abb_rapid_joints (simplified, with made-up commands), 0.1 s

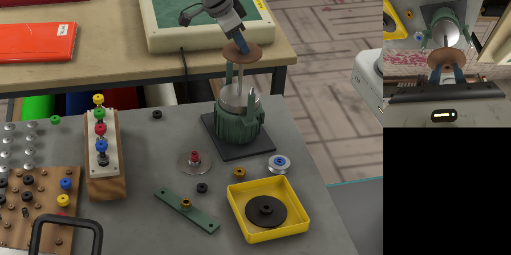R joints -4 32 82 0 94 0, 552 35 286, -47 -3 -88, 6 -100 0, 31. Torso joints 488. Base. Camera 920 1184 1020, -16 -75 -64, -98 21 0
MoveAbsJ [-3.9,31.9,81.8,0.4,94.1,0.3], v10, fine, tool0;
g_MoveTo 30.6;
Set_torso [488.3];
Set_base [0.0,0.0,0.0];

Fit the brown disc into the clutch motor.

MoveAbsJ [-3.9,32.5,83.0,0.4,92.3,0.3], v80, fine, tool0;
g_MoveTo 0.4;
Set_base [0.1,0.0,0.0];
